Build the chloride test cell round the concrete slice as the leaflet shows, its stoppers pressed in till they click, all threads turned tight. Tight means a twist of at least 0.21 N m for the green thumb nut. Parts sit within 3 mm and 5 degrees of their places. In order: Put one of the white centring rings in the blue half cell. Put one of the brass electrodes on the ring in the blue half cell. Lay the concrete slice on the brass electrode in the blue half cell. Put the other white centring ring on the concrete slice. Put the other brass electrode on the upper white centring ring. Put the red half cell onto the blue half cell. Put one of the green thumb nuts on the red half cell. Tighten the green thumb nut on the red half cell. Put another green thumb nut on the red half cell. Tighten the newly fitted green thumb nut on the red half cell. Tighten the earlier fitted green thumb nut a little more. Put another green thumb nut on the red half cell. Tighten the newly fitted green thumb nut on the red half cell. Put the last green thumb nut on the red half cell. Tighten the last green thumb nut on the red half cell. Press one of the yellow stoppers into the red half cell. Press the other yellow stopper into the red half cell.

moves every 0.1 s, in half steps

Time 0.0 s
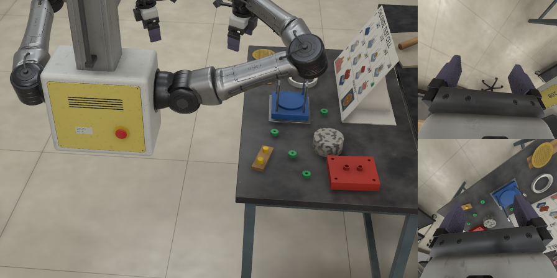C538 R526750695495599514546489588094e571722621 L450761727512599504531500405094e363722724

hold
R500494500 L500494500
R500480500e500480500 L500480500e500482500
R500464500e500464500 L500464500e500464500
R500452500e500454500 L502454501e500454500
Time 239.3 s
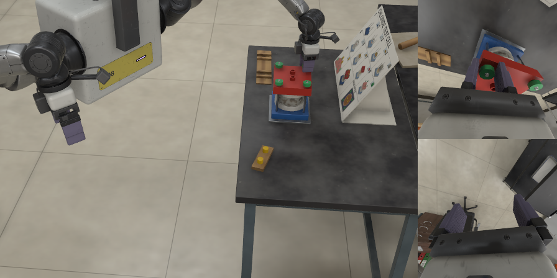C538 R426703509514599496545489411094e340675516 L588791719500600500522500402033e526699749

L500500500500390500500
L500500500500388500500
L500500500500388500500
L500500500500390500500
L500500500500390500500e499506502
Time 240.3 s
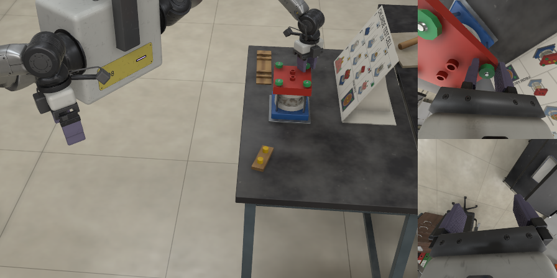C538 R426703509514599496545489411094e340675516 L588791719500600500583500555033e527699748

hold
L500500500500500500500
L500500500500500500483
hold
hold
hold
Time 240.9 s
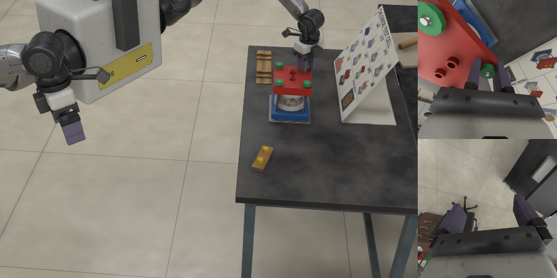C538 R426703508514599496545489411094e340675516 L588791719500600500581500558027e527699748

hold
hold
L502500501500520500500
L502500501500554500500
L502500501500584500500
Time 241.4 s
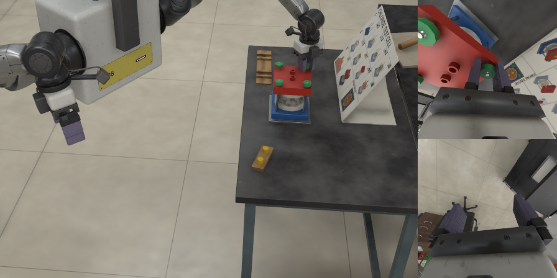C538 R426703508514599496545489411094e340675516 L588791719500600500594500535026e527699748

L502500501500602500500
L502500501500610500500
L502500501500612500500
L502500501500612500500e499506502
L502500501500612500500
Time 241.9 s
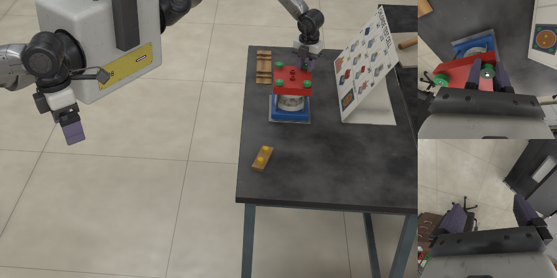C538 R426703508514599496545489411094e340675516 L587791719500600500579500439026e527699748

L503500502500612500500
L503500502500612500500
L503500502500612500500
L504500500501612498500
L504500500501612498500e499506502
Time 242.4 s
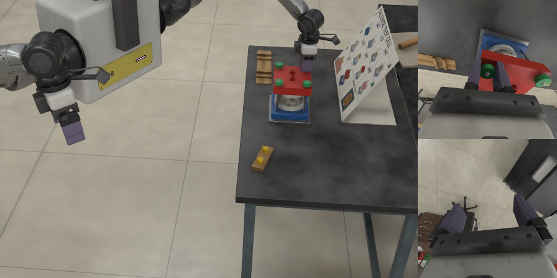C538 R426703509514599496545490411094e340675516 L587791719500600500487500401026e527699748

L504500500500614500500
L503500499500614500500
L503500499500612500500
L503500499500612500500
L503500499500612500500
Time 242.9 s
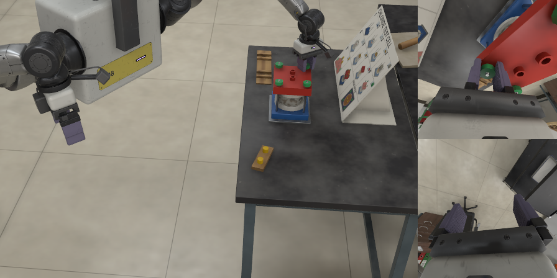C538 R426703509514599496545490411094e340675516 L587791719500600500408500462026e527699749

L503500499498612499500
L503500499498612499500e499506502
L501500498500612500500
L501500498500610500500
L501500498500612500500
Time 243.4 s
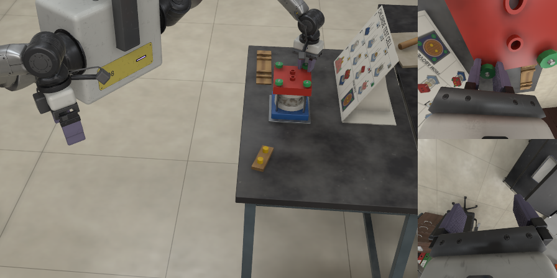C538 R426703509514599496545490411094e340675516 L588791719500600500420500561026e526700749

L501500498500612500500
L501500498500612500500
L501500498500612500500e495506504
L500500500500606500500
L500500500500596500500
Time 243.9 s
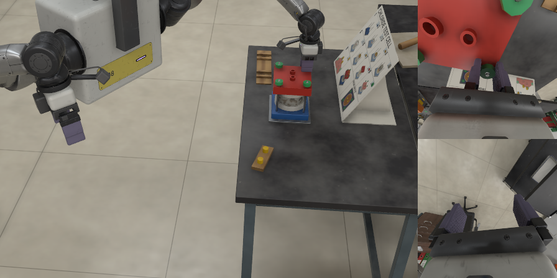C538 R426703509514599496545489411094e340675516 L588791719500600500510500600026e526700749

L500500500500568500500
L500500500500532500500
hold
hold
L500500500500500500510
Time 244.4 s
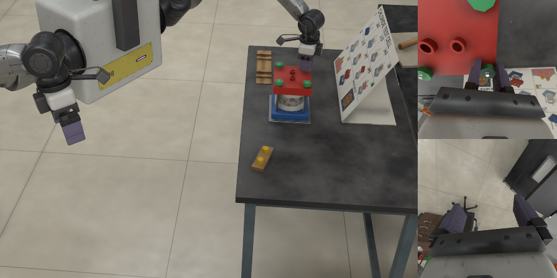C538 R426703509514599496545489411094e340675516 L588791719500600500532500595026e526700749

L500500500500500500507
hold
hold
L500500500500496500500
L500500500500474500500
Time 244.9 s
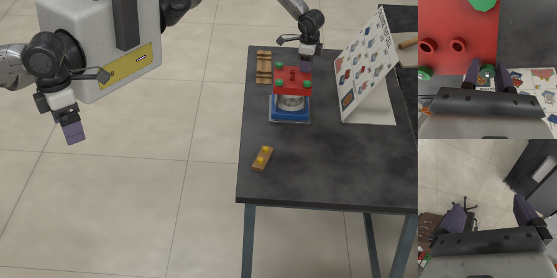C538 R426703509514599496545489411094e340675516 L588791719500600500529500596033e526700749

L500500500500448500500
L500500500500422500500
L500500500500402500500
L500500500500394500500
L500500500500392500500
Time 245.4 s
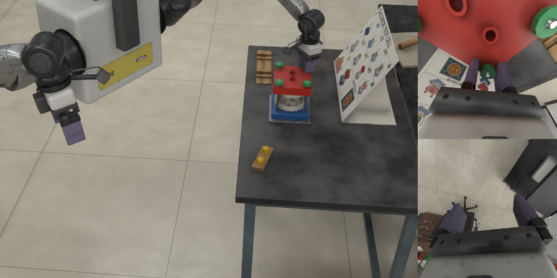C538 R426703509514599496545489411094e340675516 L588791719500600500449500586033e526700749

L500500500500392500500
L500500500500392500500e495506504
L500500500500392500500
L500500500500392500500
L500500500500392500500
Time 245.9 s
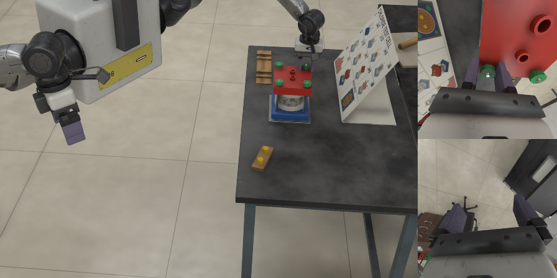C538 R426703508514599496545489411094e340675516 L588791719500600500400500502033e526700749

L500500500500392500500
L500500500500392500500
L500500500500392500500
L500500500500392500500
L500500500500392500500
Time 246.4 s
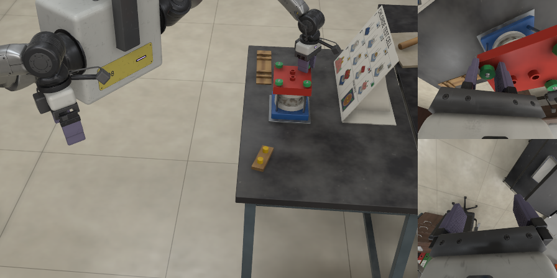C538 R426703509514599496545489411094e340675516 L588791719500600500445500416033e527699748

L500500500500392500500
L500500500500392500500e499504502
L500500500500390500500
L500500500500390500500
L500500500500392500500
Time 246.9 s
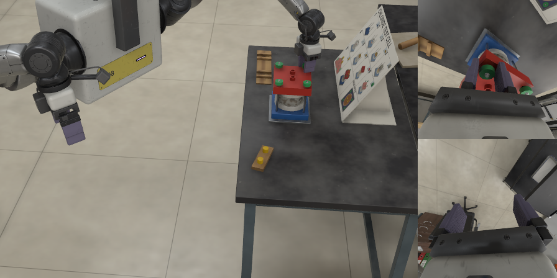C538 R426703509514599496545489411094e340675516 L588791719500600500543500410033e527699749

L500500500500392500500
L500500500500392500500
L500500500500392500500
L500500500500392500500e499506502
L500500500500396500500
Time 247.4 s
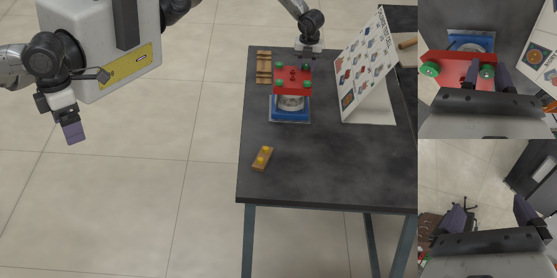C538 R426703509514599496545489411094e340675516 L588791719500600500598500479033e527699748

L500500500500412500500
L500500500500434500500
L500500500500464500500
L500500500500488500500
hold
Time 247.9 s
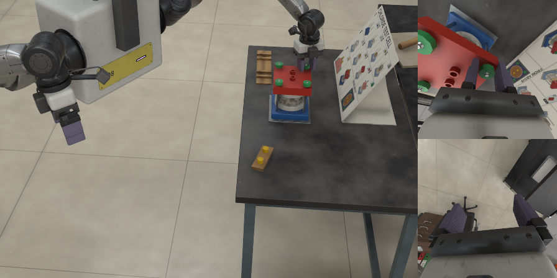C538 R426703509514599496545489411094e340675516 L588791719500600500596500529033e527699748

L500500500500500500483
hold
hold
hold
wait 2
L502500501500504500500
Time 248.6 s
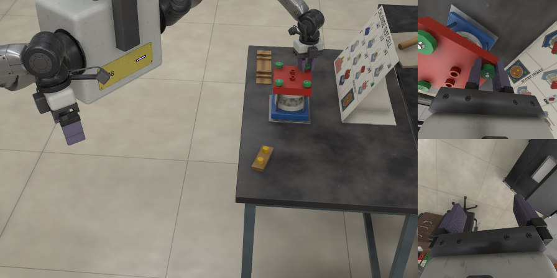C538 R426703508514599496545489411094e340675516 L587791719500600500596500529025e527699748

L502500501500526500500
L502500501500552500500
L502500501500578500500
L502500501500598500500
L502500501500608500500
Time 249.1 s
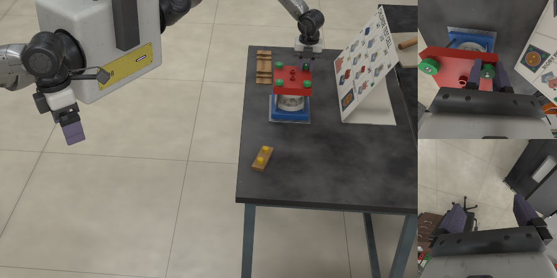C538 R426703508514599496545490411094e340675516 L587791719500600500597500474025e527699748

L502500501500610500500
L502500501500610500500
L502500501500610500500e499506502
L502500501500610500500
L503500499500610500500
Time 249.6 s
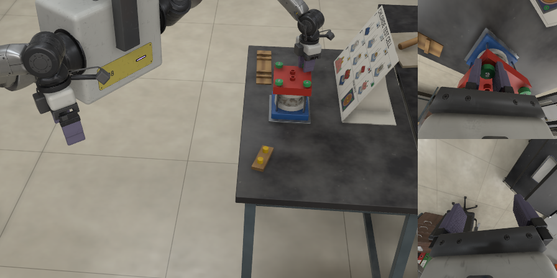C538 R426703508514599496545489411094e340675516 L587791719500600500538500407025e527699749

L502500501500610500500
L502500501500610500500
L502500501500608500500
L503502499500608500500
L503502499500610500500e495508504
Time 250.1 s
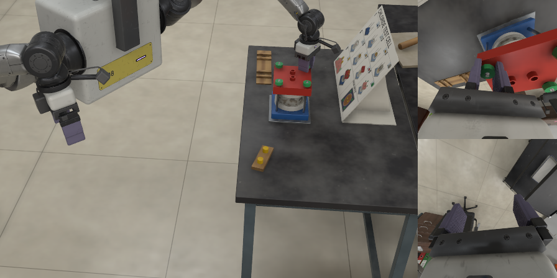C538 R426703509514599496545490411094e340675516 L587791719500600500433500425025e527699748

L503502499500610500500
L503502499500610500500
L502502501500610500500
L503502499500610500500
L503502499500608500500
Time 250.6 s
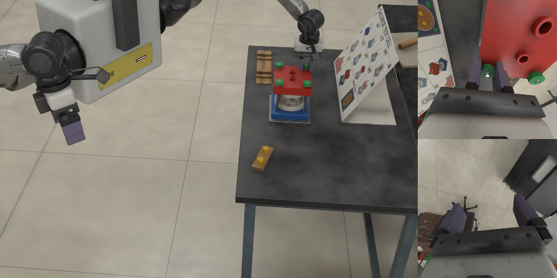C538 R426703509514599496545490411094e340675516 L587791719500600500402500518025e526700749

L503502499500608500500
L503502499500612500500
L503502499500614500500
L501502498500610500500
L501502498500594500500e499506502
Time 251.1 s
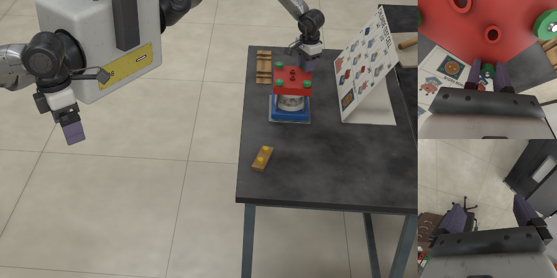C538 R426703509514599496545490411094e340675516 L588791719500600500462500592028e527700749

L498502499500570500500
L498502499500540500500
L498502499500516500500
hold
hold
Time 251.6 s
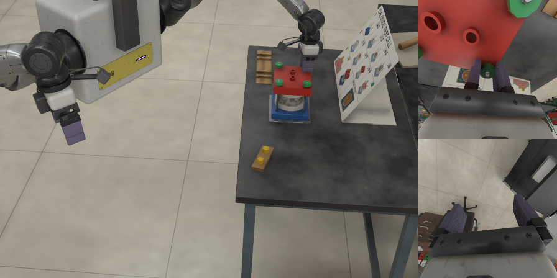C538 R426703509514599496545490411094e340675516 L588791719500600500494500600027e526700749

L500502500500500500510
L500502500500500500509
hold
hold
hold
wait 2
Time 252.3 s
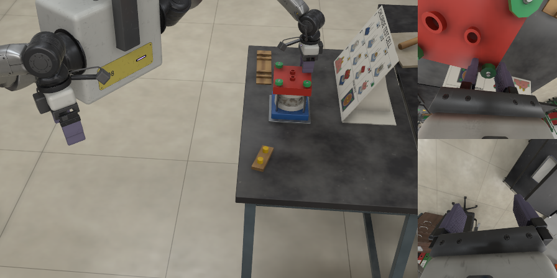C538 R426703508514599496545489411094e340675516 L588791719500600500494500600035e526700749

hold
hold
L497488501
L497472498
L493450489501498498500
L486438473502496497500
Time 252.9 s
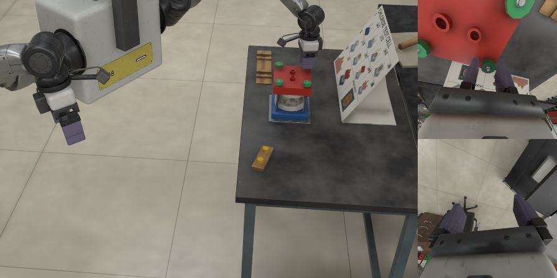C538 R426703509514599496545490411094e340675516 L587785718501600501494499600036e524698750

L471448448502494492500
L457468428504492489500
L448488413505488487500e500504500
L446500407505488487500
L447508403504488486500
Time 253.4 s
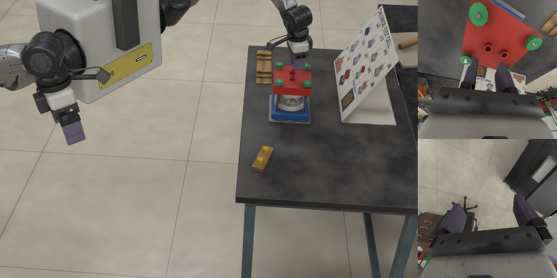C538 R426703509514599496545489411094e340675516 L575778698511599505485496599036e522696751

L446514404504488486500
L444522406504488486500
L445528409505488484500
L447536410503486483500
L449544411502488485500
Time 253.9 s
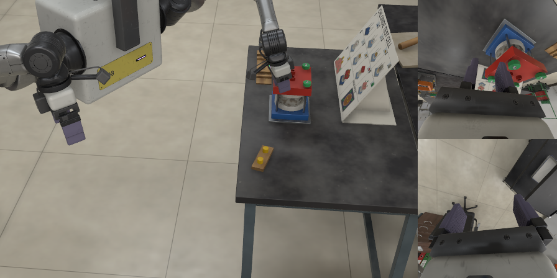C538 R426703509514599496545490411094e340675516 L561784673525596511473495596036e535708742

L449550414502488485500
L451552415502488485500
L451552415502488485500
L452552417502488485500e537598399
L454548421502490485500
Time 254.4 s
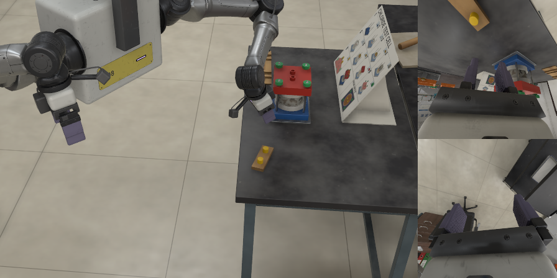C538 R426703509514599496545489411094e340675516 L547798650536592517462498593036e548735719

L461542430503492488500
L469532451502494492500
L483520471501496494500
L493508489
hold
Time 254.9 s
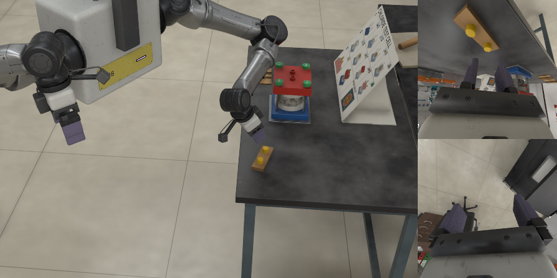C538 R426703508514599496545489411094e340675516 L540805638543588520458500591036e550748703

hold
L509512505
L518526509
L530544516
L538556518
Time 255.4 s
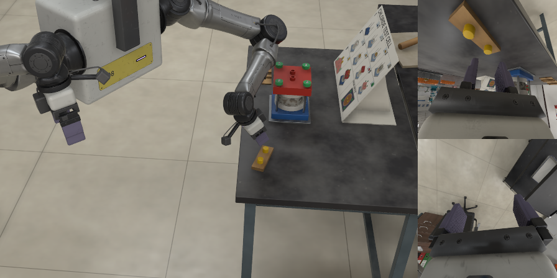C538 R426703508514599496545489411094e340675516 L544811640543588520458500591036e549748705

L533554515
L523544512
L514534508
L510526506
L506514501
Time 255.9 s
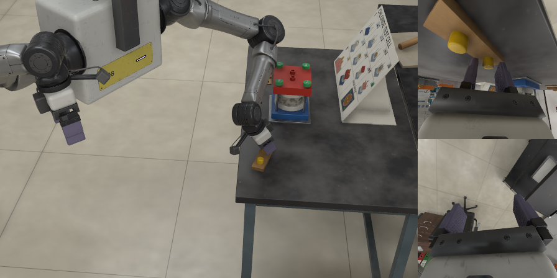C538 R426703509514599496545489411094e340675516 L550822643543588520458500591036e548750707

hold
hold
L500500500498500499473
hold
hold
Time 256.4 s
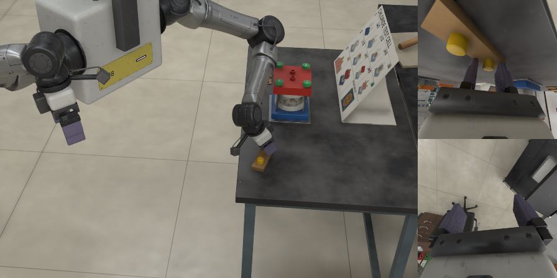C538 R426703509514599496545490411094e340675516 L550823643543588520458500591032e548750707

hold
hold
hold
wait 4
L500488500
L500472500
